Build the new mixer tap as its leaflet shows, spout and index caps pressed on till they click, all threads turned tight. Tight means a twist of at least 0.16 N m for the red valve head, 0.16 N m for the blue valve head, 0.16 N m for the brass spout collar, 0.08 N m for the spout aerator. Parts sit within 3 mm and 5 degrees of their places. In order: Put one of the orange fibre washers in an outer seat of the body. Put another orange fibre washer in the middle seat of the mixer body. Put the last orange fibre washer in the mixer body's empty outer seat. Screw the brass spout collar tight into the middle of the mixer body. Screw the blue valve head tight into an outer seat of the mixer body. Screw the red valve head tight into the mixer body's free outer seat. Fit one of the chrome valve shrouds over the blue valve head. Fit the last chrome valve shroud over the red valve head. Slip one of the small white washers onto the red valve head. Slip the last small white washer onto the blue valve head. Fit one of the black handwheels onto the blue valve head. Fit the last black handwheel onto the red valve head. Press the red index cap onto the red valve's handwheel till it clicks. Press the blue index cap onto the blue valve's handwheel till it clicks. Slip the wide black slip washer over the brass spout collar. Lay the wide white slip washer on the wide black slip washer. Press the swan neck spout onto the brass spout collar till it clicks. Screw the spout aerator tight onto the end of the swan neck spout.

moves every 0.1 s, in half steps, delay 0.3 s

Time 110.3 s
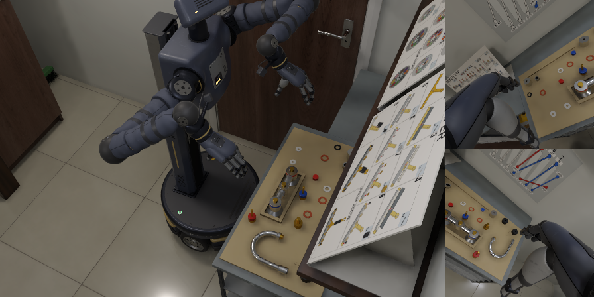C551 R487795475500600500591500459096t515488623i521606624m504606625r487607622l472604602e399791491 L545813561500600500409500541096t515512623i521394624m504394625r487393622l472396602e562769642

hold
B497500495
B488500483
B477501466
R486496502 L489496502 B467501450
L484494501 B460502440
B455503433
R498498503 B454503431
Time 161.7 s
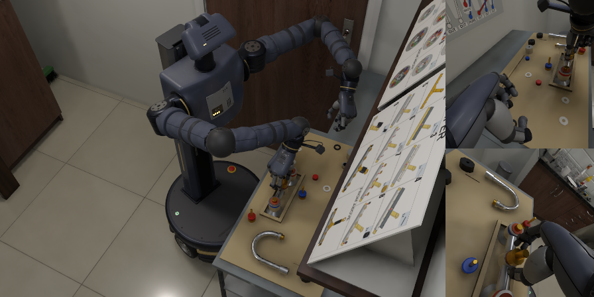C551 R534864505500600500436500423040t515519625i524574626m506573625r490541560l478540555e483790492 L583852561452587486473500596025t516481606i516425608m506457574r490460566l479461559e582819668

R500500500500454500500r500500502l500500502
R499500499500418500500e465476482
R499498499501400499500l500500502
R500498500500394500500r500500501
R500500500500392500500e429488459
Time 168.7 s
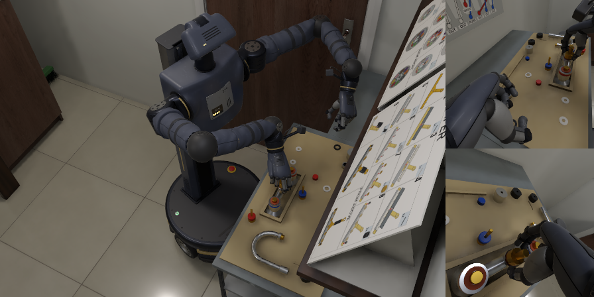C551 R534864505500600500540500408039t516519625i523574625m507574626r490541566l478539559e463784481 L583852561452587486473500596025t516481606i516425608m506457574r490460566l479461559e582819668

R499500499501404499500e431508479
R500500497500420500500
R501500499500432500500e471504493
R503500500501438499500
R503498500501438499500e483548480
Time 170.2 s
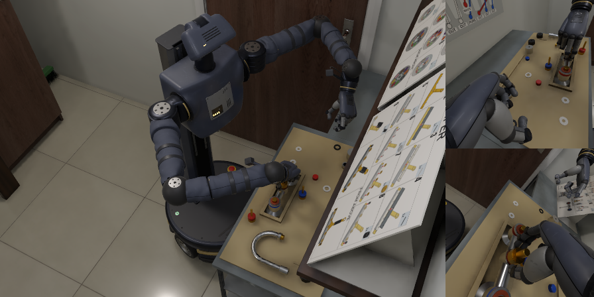C551 R534864505500600500534500594030t515524625i523570625m507569626r490541566l478539559e454819469 L583852561452587486473500596025t516481606i516425608m506457574r490460566l479461559e582819668

Rt499504499i500499500m500498499
Rt500512497i500497499m499494498r500500499
R500500500497514500500t500518495i499495498m499492497r500500497l501500497
R500500500500554500500t500519495i499493498m499491497e455496479
R500500500500592500500i499493498r500500497
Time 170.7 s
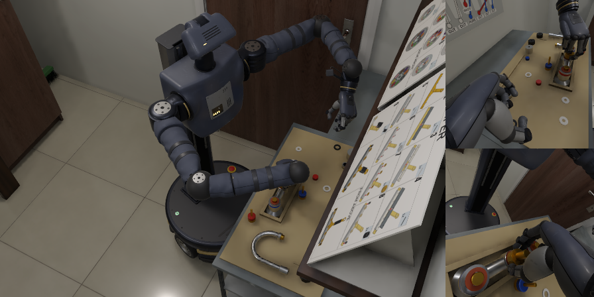C551 R534864505500600501480499598027t516524625i524566626m507567626r490541566l478539559e465819474 L583852561452587486473500596025t516481606i516425608m506457574r490460566l479461559e582819668

R500500500500606500500t500519495i499492498m500491497r500500497l501500498e406486470
R500500500500606500500l501500498
R503500500500598500500t501519495r500500497l500500498e431462487
R501500499500592497500r500500497l500500498e443446495
R501500499500584497500
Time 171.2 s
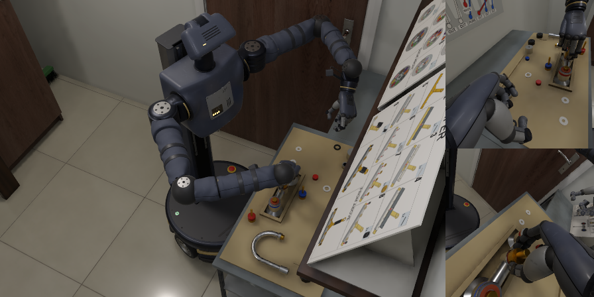C551 R534864505499600500545500589024t515527625i524565625m506566625r490541561l479539556e447816467 L583852561452587486473500596025t516481606i516425608m506457574r490460566l479461559e582819668

R501500499501576499500r499501497l500501498
R503500497501574501500t501517496
R500500497501574501500t501513496i499494498m500492497e504480504
R500500497500576500500t501514496r500501499l500501499
R500500497500580500500m500491497
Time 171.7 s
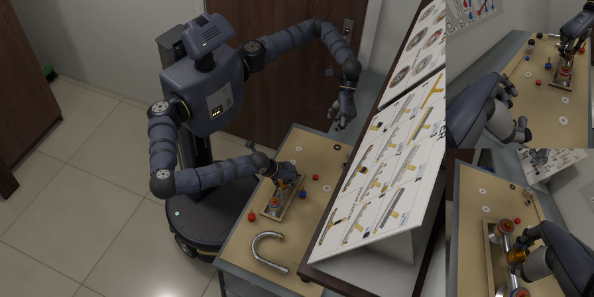C551 R534864506500600500595500530024t516527625i524565625m506567626r490541558l479540553e438804467 L583852561452587486473500596025t516481606i516425608m506457574r490460566l479461559e582819668

R500500497500590500500t501515496i498493498r500502499l500501499
R500500497500598500500t501516496i498492498m499490497l500501499
R500500497500604500500t501517495i498491497m499489496
R498500496500608500500t501518495e597488535
R498500496499610501500t500518495
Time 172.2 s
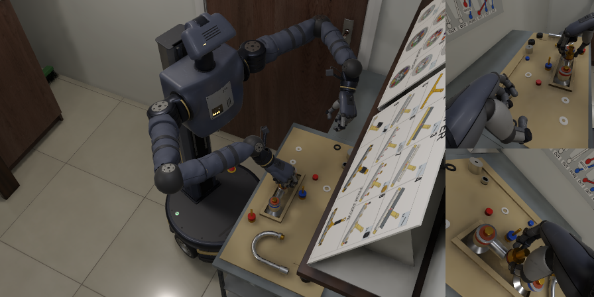C551 R534864505500600500590500456025t517527624i524566625m507567626r490542556l478541551e449801470 L583852561452587486473500596025t516481606i516425608m506457574r490460566l479461559e582819668

R497500497500608503500t499516496i499493498m500492497e591484548
R494500498500608503500t499515497i499494499e579464556
R494500498499608501500t499514497m500493498e570468557
R496500499499608501500t499515496e560464559
R496500499500602500500t499513497i499495499m500494498e548458558
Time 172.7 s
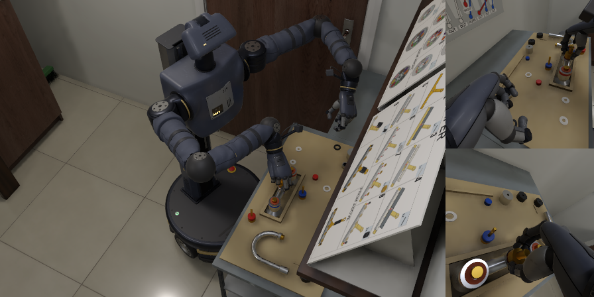C551 R534864505500600501511501401024t517526625i524565625m506566625r490543556l478542551e473796481 L583852561452587486473500596025t516481606i516425608m506457574r490460566l479461559e582819668

R496500499500566500500t500505499i500498499m500498499e527468539
R496500499500526500500t500499500i500501500m500501500
Rt500498500i500502500m500502500
Rt500497500i500504500m500503500
Rt500497500i500505500m500504500
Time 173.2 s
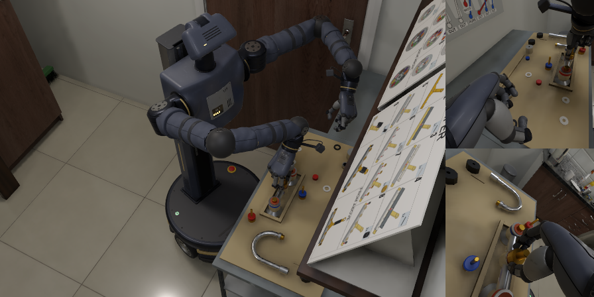C551 R534864505500600499436500423026t517525625i524565625m507566626r490543556l478542551e483789493 L583852561452587486473500596025t516481606i516425608m506457574r490460566l479461559e582819668

Rt499495499i500506500m500506500r500499502l500499501
Rt498497499r500498506l501498505
Rt498499499i500503500r500498504l500498504
Rr500497504l501499506
Rt499501500r500498504
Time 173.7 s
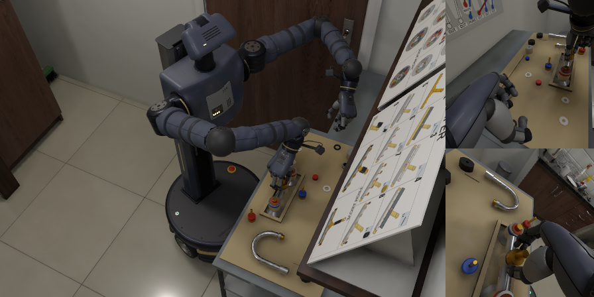C551 R534864505500600500436500424037t517519625i524572625m507572626r490542557l478541551e483789493 L583852561452587486473500596025t516481606i516425608m506457574r490460566l479461559e582819668

R500500500500498500500l501499504
R500500500500470500500l500500502
R500500500500430500500r500501502
R500498500501404499500l500500501e455474476
R499500499500394500500
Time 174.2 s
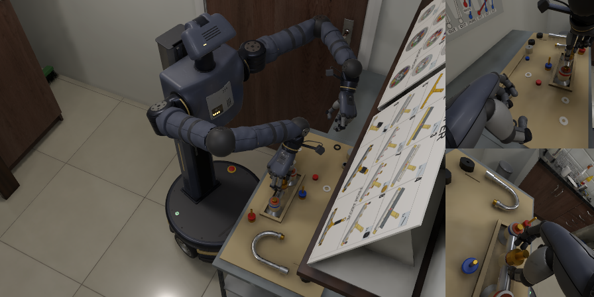C551 R534864505500600500438500421039t515519624i524574625m507574626r490539564l479539559e482788492 L583852561452587486473500596025t516481606i516425608m506457574r490460566l479461559e582819668

R499500499500392500500
R499500501500394500500r500500501e424492457
R501498501500394500500
R500500503500394500500e409508455
R499500501501394499500
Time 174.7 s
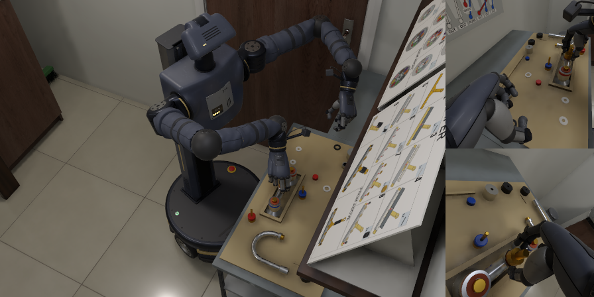C551 R534864505500600500525500403039t515519624i524574625m507574626r490540566l478539560e466784483 L583852561452587486473500596025t516481606i516425608m506457574r490460566l479461559e582819668

R499500499501396499500e411520464
R500500497501406499500e434506481
R501500499500424500500
R503500500500434500500
R501500499503438500500
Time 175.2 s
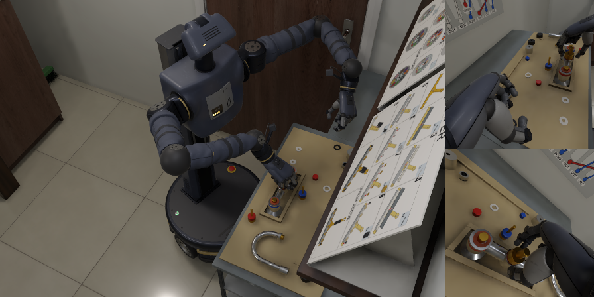C551 R534865505500600500595500468039t515519624i524574625m507574626r490540566l478539560e444787474 L583851561452587486473500596025t516481606i516425608m506457574r490460566l479461559e582819668

R500500497501438499500
R501498499499438499500e490572475
R500500500500438500500e495596472
R499502499500430500500e509608478
R499500499500416500500e531602490
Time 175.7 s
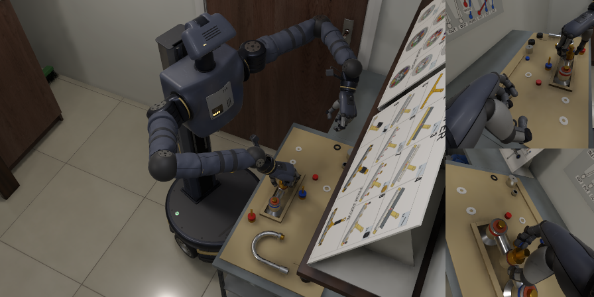C551 R534864505500600500596500529039t515519624i524574625m507574626r490540566l478539560e439796470 L583852561452587486473500596025t516481606i516425608m506457574r490460566l479461559e582819668

R500502500500406500500t500505500i499495500m500494500
R501500501499398499500
R500500503499394499500t500505500m500494500
R499500501500392500500t500504500i500495500m500494499
R500500500500408500500t500499500m500494500e583500530
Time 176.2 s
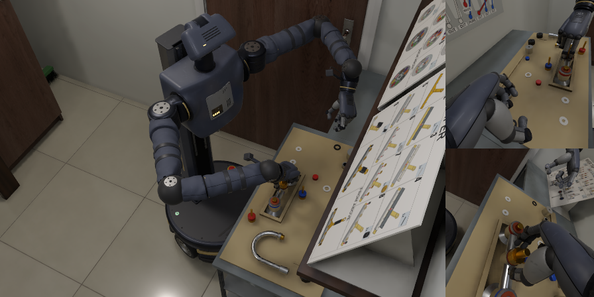C551 R534864505500600500550500586035t515521624i524571625m507571626r490540566l478539560e450818468 L583852561452587486473500596025t516481606i516425608m506457574r490460566l479461559e582819668

R500500500497448500500i500496500m500499500
Ri500495500
Rt499501500i500499500m500498499
R500500497500518500500t500508499i500498499m500495498r500500499l501500499
R501500499500560500500t501513497i499496498m499492497r500500497l501500497
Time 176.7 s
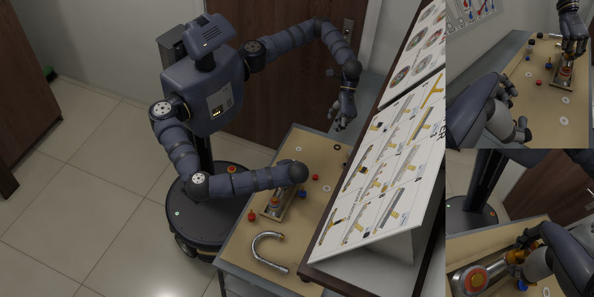C551 R534864506500600500480500598028t516522624i523565625m507566626r490540566l478539560e465819474 L583852561452587486473500596025t516481606i516425608m506457574r490460566l479461559e582819668

R500500497500594500500t501515497i499494498m499491497e416496468
R499500499500606500500t501515496i499493498m499490497r500500497
R499498499500606500500t501515496i499492498m500489496r500500497l501500497e412474479
R500498497501600499500t502515496r500500497e424458486
R500498497501592499500r500500497
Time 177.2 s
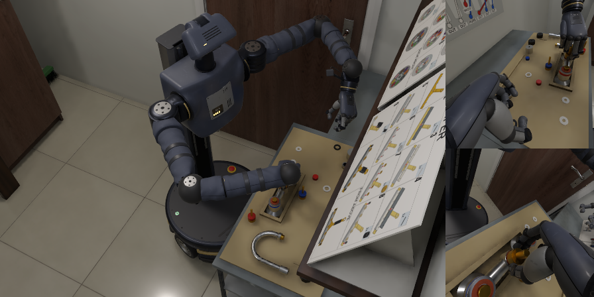C551 R534865505500600500528500596025t515526624i524565625m506566626r490540564l479539557e451818468 L583852561452587486473500596025t516481606i516425608m506457574r490460566l479461559e582819668

R499498499500584500500r500500497l500500498e460444500
R499498499499576499500
R499498499499574499500
R499500499500572500500r500501498l500501498e505452510
R499500499500572500500
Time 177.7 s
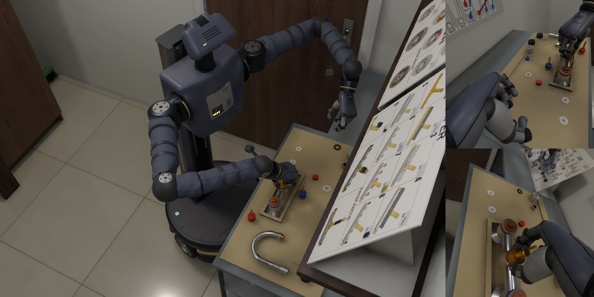C551 R534865505499600500591500541024t515526624i524565625m507565626r491539559l479539554e438806467 L583852561452587486473500596025t516481606i516425608m506457574r490460566l479461559e582819668

R499500499500574500500
R499500499499584501500r499501499l500501499
R497500497499596501500e569476521
R497500500499604501500
R497500500499608501500i498491497r500502499l500501499
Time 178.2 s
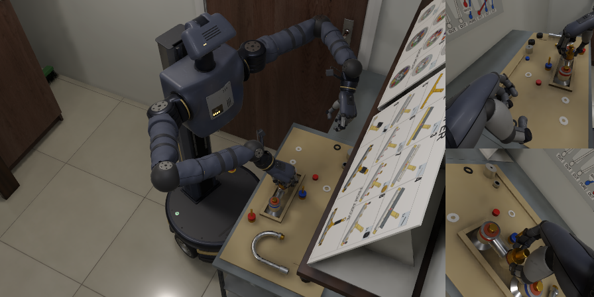C551 R534865505500600501597500474024t515526624i524565625m507565626r491540557l479540552e445799469 L583852561452587486473500596025t516481606i516425608m506457574r490460566l479461559e582819668

R497500497500608500500e595490541
R497500497500608500500
R497498500499608501500e583488552
R497498500499608501500t500512498i499495499m499493498e571486552
R497500500500608500500t500513497e560484550
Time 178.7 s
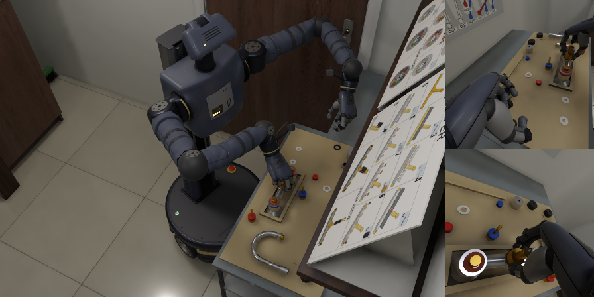C551 R534865505501600501532500405024t516525624i524564625m507564625r490542556l478542551e468795479 L583852561452587486473500596025t516481606i516425608m506457574r490460566l479461559e582819668

R497498500500604500500t500512498e550472552
R497498500500570500500t501505499i500498499m500497499e531476538
R497498500500528500500t501500500i500501500m501500500
Rt501498500i500502500m501502500
Rt500497500i500503500m500503500
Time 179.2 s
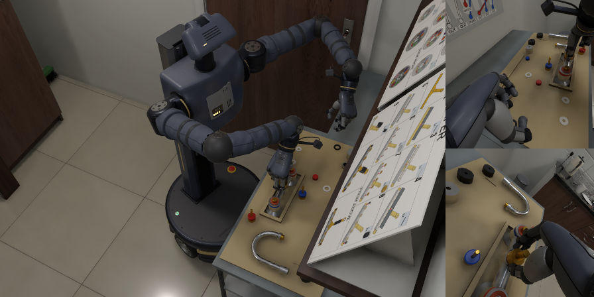C551 R534865505500600500440500420025t515524624i524564625m506564626r490543556l478542550e483790492 L583852561452587486473500596025t516481606i516425608m506457574r490460566l479461559e582819668

Rt500497500i500504500m500504500
Rt500496499i500507500m500508499r500500503l500499503
Rr500499504
Rt499500500i500504500r500498507l501498506
Rt500501500i500503500m500502500l500499503
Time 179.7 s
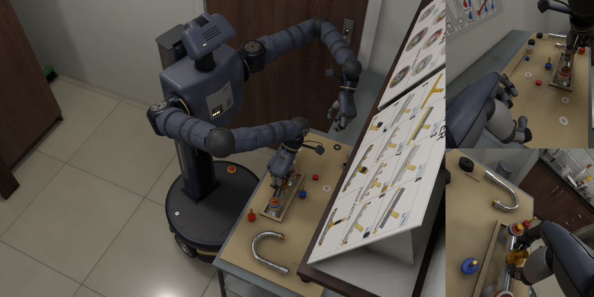C551 R534864505500600500435500424033t515520625i524568625m506568626r490543556l478542550e483790492 L583852561452587486473500596025t516481606i516425608m506457574r490460566l479461559e582819668

R500500500500498500500r500500504
R500502500500474500500r500500502l500500502
R500500500500436500500r500500502
R500498500500408500500
R500498500500398500500r500500502l500500502e447474472
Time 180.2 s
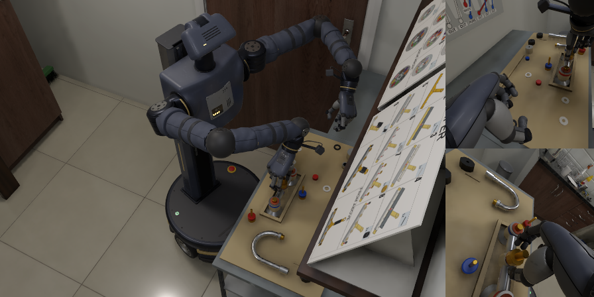C551 R534865505500600500438500422040t515519624i524574625m507574625r490541563l478540556e482789492 L583852561452587486473500596025t516481606i516425608m506457574r490460566l479461559e582819668

R500500500500398500500
R500500500500398500500
R500500500500398500500l501500501e418498454
R500500500501396499500r500499500
R499500501501396499500e407512458
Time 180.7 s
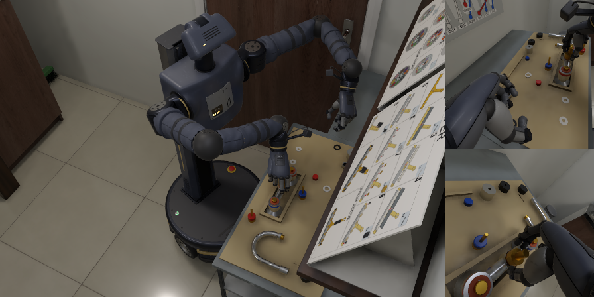C551 R534865505500600500530500404040t515520624i524575625m507574625r490541566l478540559e468785483 L583852561452587486473500596025t516481606i516425608m506457574r490460566l479461559e582819668

R497500500500398500500l500499500
R500498500500406500500t500504500i500496500m500496500
R501500499501418499500e450504488
R501502499503428500500i500496500m500496500
R501498499500434500500t500503500i500496500m500496500
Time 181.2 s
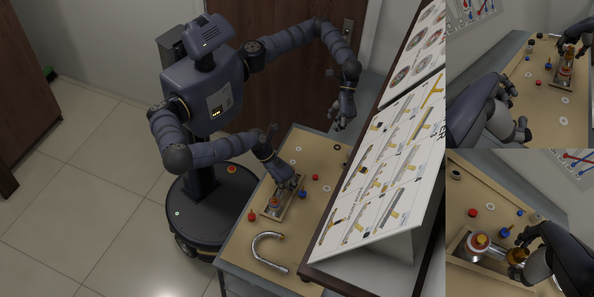C551 R534864505500600499592500461040t515520624i524574625m507574625r490540566l479539560e446789473 L583852561452587486473500596025t516481606i516425608m506457574r490460566l479461559e582819668

R501498499501436499500t499503500i500496500m500496500
R501500499501436499500i500496500m500496500e484566475
R500500500500444500500t500503500i500496500m500495500e491586474
R499500499500468500500t500499500i500496500m499500500
R499502499500488500500t500501500i499500500m500499500e498528493
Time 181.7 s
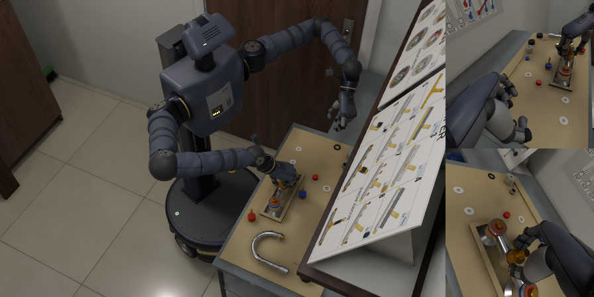C551 R534864505500600500595500531028t515524624i524567625m507567625r490540566l478539559e439795470 L583852561452587486473500596025t516481606i516425608m506457574r490460566l479461559e582819668

Rt500513497i499494498m500494497r500501498l500501499
R499500501500510500500t501523494i498490497m500489496r500500497l501500497
R500500500500536500500l501501497
R497500500500558500500t502521494i499490497m499489496r500500497e498466509
R499500501499568501500i499489497r500500497l501501498e501492501
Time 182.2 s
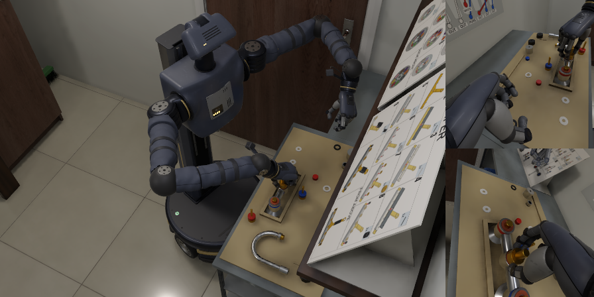C551 R534865505500600500590500544026t515526624i524566625m506566625r490540565l478539559e439803468 L583852561452587486473500596025t516481606i516425608m506457574r490460566l479461559e582819668

R500500500499574501500r500500497l500500498e515518498
R499500499500580500500t504524492i498487496m500486495r500500497l500500498
R499500499500586500500t505528490i497486496m500485494r500500497l500500498
R500500497500590500500t505524492i497487496m500486495l500501498
R500500497500590500500t507527490i497486495m499485494r500501498l500501498
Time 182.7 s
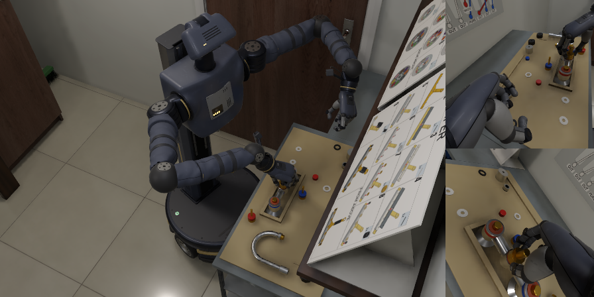C551 R534865505500600500599500488023t513527624i525565625m506566625r490540561l479540555e442801468 L583852561452587486473500596025t516481606i516425608m506457574r490460566l479461559e582819668

R498500496500590500500t509529489m499484493l500501498e581484529
R497500495499592501500t512529489r499501498e584476537
R494498495499580501500t514529489m499483493r499501499l500501499e569474537
R493498496500546503500t517529490l500501499
Ri496485495m499486494r500502499
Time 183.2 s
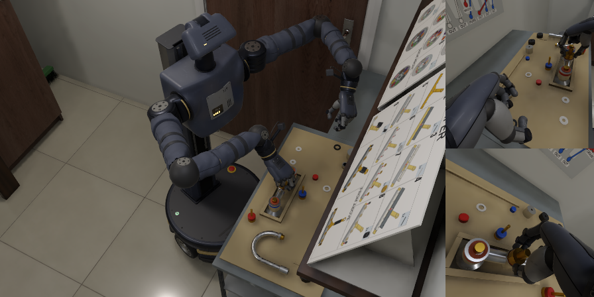C551 R535865506501600500560500420022t507528623i525563624m506567625r491541558l478541552e461798475 L583852561452587486473500596025t516481606i516425608m506457574r490460566l479461559e582819668

Rt518528489
hold
R499498501500496500500t512518495i497490497m500492497
R500498500500482500500t502503500i499498500m500499500r500499500
R500498500500476500500t499499500i500501500m500501500
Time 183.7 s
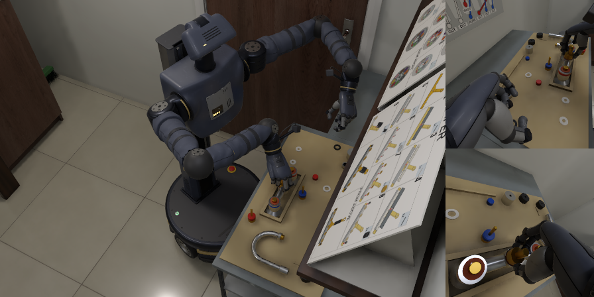C551 R534865505500600500535500406020t507529623i525565625m505564624r490543556l478542551e465796477 L583852561452587486473500596025t516481606i516425608m506457574r490460566l479461559e582819668

R500498500500486500500t499498500i500502500m500503500
Rt499497499i500503499m500504499
Rt501493500i500506500m500507500r500500502l500499501
R499500501500500500500t505490500i499510500m501509500r500500504
R497500500t506492501i499507501m501508501r500499503l501498505
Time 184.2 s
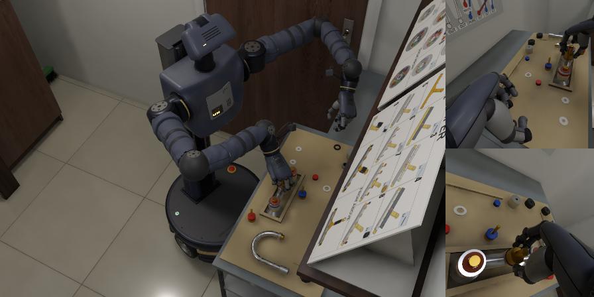C551 R534865505500600500547500412025t507526623i525567625m505566625r490542556l478542551e462796476 L583852561452587486473500596025t516481606i516425608m506457574r490460566l479461559e582819668

Rt506496501r500499506l500499503
Rl501498506
Rt502501501i499499500m500499500r500499504
Rm500499500r500500502l501499504
R500500500500498500500t501501500r500500502
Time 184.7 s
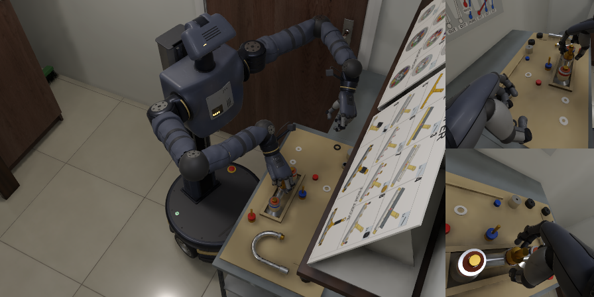C551 R534865505500600500547500412044t513517624i524576626m506576625r490541561l478540555e462796476 L583852561452587486473500596025t516481606i516425608m506457574r490460566l479461559e582819668

Rr500500502
R500490500500498500500t501501500i500499500
R500468500500496500500
R506448500500484500500
R515438498500456500500e458474493
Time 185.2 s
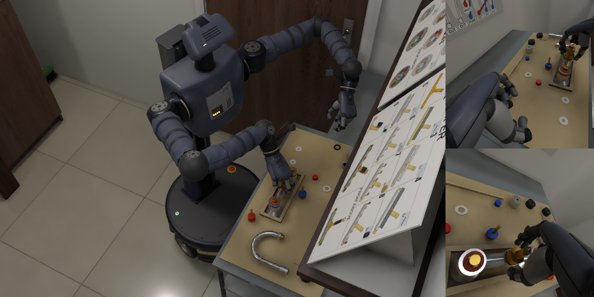C551 R534864505500600500548500412042t515518624i523576626m506575625r490540566l479539559e462796476 L583852561452587486473500596025t516481606i516425608m506457574r490460566l479461559e582819668

R525440496500432500500e448486486
R531456495500420500500e448506481
R534476495500414500500e456522480
R534490495501412499500e468532482
R534500495501414499500e482536484
